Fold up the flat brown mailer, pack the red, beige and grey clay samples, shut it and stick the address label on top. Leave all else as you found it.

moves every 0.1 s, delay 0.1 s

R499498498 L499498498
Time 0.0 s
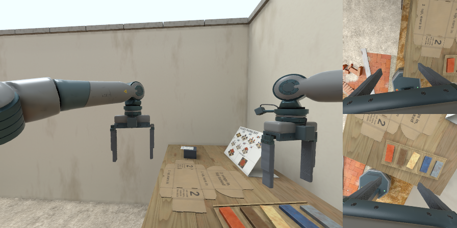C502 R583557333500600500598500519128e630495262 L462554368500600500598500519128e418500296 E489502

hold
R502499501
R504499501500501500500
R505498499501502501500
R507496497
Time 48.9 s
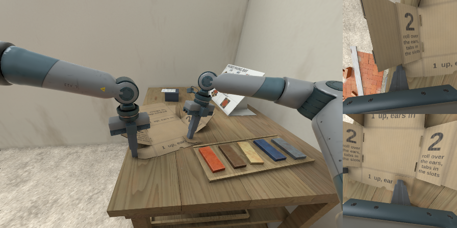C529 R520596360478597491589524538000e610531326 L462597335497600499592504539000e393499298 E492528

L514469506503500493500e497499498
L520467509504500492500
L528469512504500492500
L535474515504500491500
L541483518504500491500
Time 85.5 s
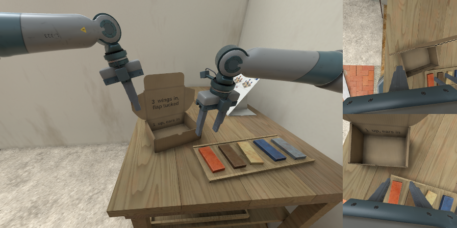C529 R535577342495599513595501532067e619514312 L463557358520598509594479527000e389499295 E492528

R509507455488505495500
R505504474
R502501489 L499498500500500501500
hold
hold
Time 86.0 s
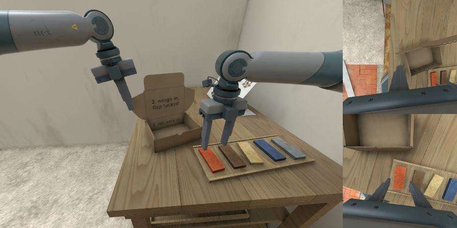C529 R537580329500600500596500527067e620513311 L459556357518598508594480527000e386499293 E492528

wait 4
R500499500 L500499499
hold
hold
hold
R499511499
R498524498
R498534498
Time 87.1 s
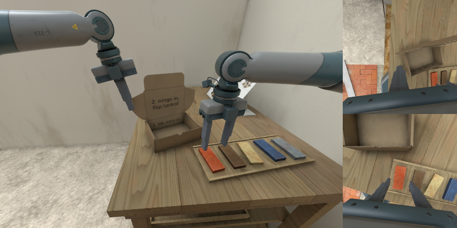C529 R537581329500600500596500527067e620514312 L459556356518598508594481527000e387499293 E492528

R498537498
R499533498500501500500
R499526498
R499516499
hold
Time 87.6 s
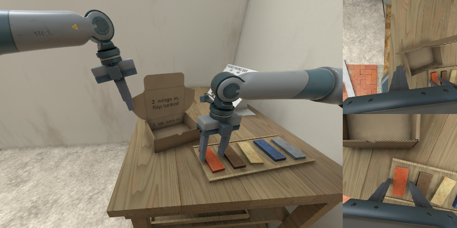C529 R537594328500600500596500526067e620520315 L459556356518598508594481527000e387499293 E492528

hold
hold
hold
R500498499500500500460
R500498499500500500460
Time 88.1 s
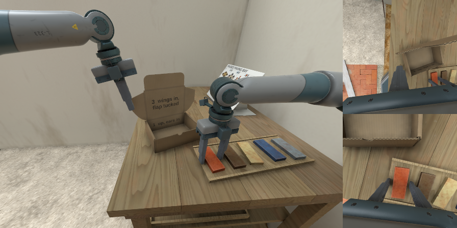C529 R536596328500600500597500526067e620522316 L459556356518598508594481527000e387499293 E492528

R500498499500500500460
R500498500500500500490
R500498500500500500490
R500498500500500500490
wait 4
R500483499e499499500
R498467501e498491498
R490452509501499501500e490484500
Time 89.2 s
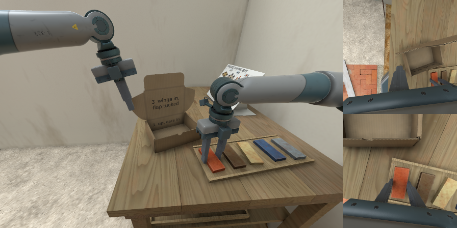C529 R537596328500600499597500526047e620521315 L459556356518598508594481527000e387499293 E492528

R480446519501497500500e479482507
R469452532501495500500e465485517
R460462543500493500500e455491525
R454474551500493500500e449497530
R451484554500494500500
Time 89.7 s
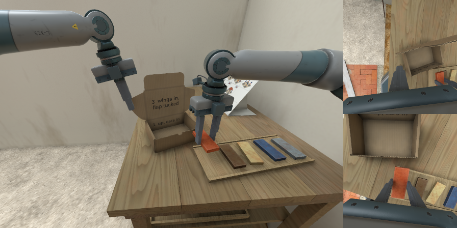C529 R529578337500600500595500531047e611512317 L459556356518598508594481527000e387499293 E492528

R449492556501495500500
R448497556501496500500
R447500556501496500500
R449501553502496500500e438515525
R463501538e455512517
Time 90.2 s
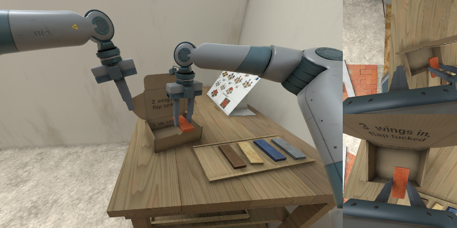C529 R509575358500600498593501537047e588512328 L460556356518598508594481527000e387499293 E492528

R479500521
hold
hold
hold
hold
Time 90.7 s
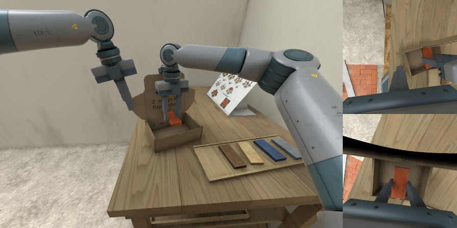C529 R500575368500600500592500540047e576512332 L460556356518598508594481527000e387499293 E492528

R500517500
R500535500
R500552499
R501555499e505539514
R500547499e503532511
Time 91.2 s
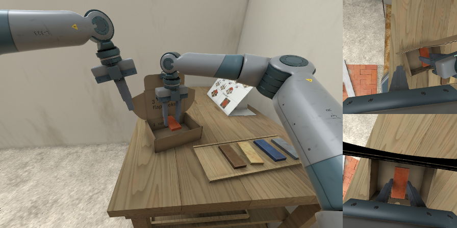C529 R500584368500600500592500540047e577517333 L460556356518598508594481527000e387499293 E492528

R501534499
R500519499
R500508499500500500517
R500501499
hold
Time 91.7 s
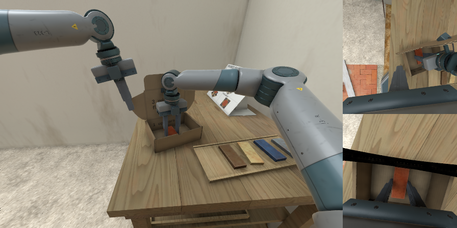C529 R500598368500600500592500540052e578523335 L460556356518598508594481527000e387499293 E492528

R500498500
hold
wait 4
R500482499
R501464499
R503445498500501500500
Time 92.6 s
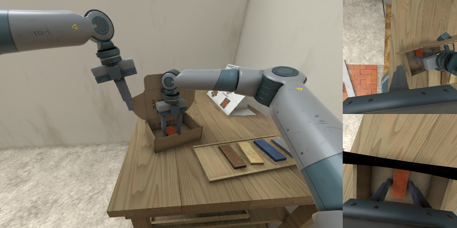C529 R500596368500600500592500540064e578523335 L460556356518598508594481527000e387499293 E492528

R509437495500502500500e504479491
R525445488500505500500
R543460480500509500500
R557477474500512500500
R565489471500513500504
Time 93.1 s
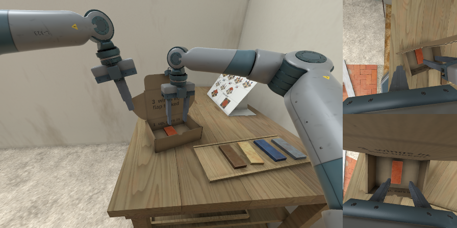C529 R508577364500600500594500534064e583513330 L460556356518598508594480527000e387499293 E492528

R568496470499513500500e567509476
R569500469499512500500e566512473 L500498500
R569502469499512500500e565515470
R569503469500511499500e563519468
R569504470500510499500e562523465
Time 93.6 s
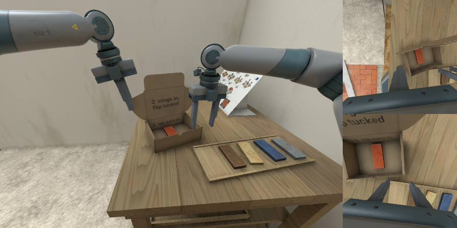C529 R535576353499600500598501517068e609513319 L460556356518598508594481527000e387499293 E492528

R568505470499509499500e560526463
R568505470499508500500e558529460
R568506470499508500500e555531457
R569505471499507500500
R565506472499507499500
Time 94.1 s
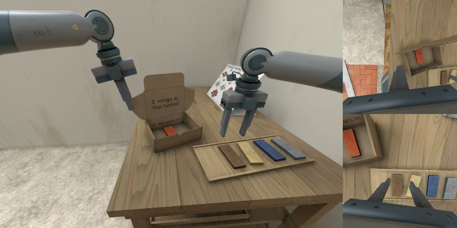C529 R562579341499600500600501505068e633520302 L459556357518598508594481527000e386499293 E492528

R547503479
R526501488500503499500
hold
hold
hold
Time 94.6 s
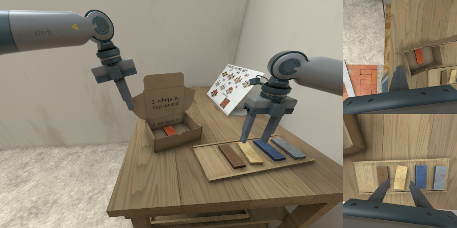C529 R576580335500600500600500500068e645528290 L459556357518598508594481527000e386499293 E492528

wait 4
R499497499
hold
hold
R499510500
R499522500
